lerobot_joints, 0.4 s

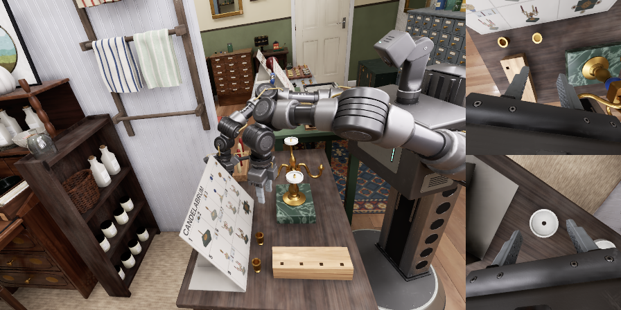R joints 103 26 -124 66 -53 17 -70, 700 -291 49, 23 12 -97, 44 -90 0, 76. L joints 125 0 -121 72 -71 43 -61, 582 68 232, -1 -1 -100, -66 -75 1, 49. Torso joints 582. Base. Camera 728 692 780, -9 -85 -51, -97 19 -15
{"right_j1.pos": 102.7, "right_j2.pos": 26.1, "right_j3.pos": -123.7, "right_j4.pos": 66.2, "right_j5.pos": -53.2, "right_j6.pos": 17.3, "right_j7.pos": -70.4, "right_grip.pos": 69, "left_j1.pos": 124.8, "left_j2.pos": 0.2, "left_j3.pos": -120.9, "left_j4.pos": 72.4, "left_j5.pos": -71.4, "left_j6.pos": 42.8, "left_j7.pos": -61.4, "left_grip.pos": 44, "t1.pos": 582.1, "forward.pos": 0.0, "left.pos": 0.0, "turn_left.pos": 0.0}

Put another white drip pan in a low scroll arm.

{"right_j1.pos": 99.2, "right_j2.pos": 24.4, "right_j3.pos": -124.1, "right_j4.pos": 62.7, "right_j5.pos": -51.1, "right_j6.pos": 17.0, "right_j7.pos": -71.2, "right_grip.pos": 69, "left_j1.pos": 124.8, "left_j2.pos": 0.2, "left_j3.pos": -120.9, "left_j4.pos": 72.4, "left_j5.pos": -71.4, "left_j6.pos": 42.8, "left_j7.pos": -61.4, "left_grip.pos": 44, "t1.pos": 582.1, "forward.pos": 0.0, "left.pos": 0.0, "turn_left.pos": 0.0}
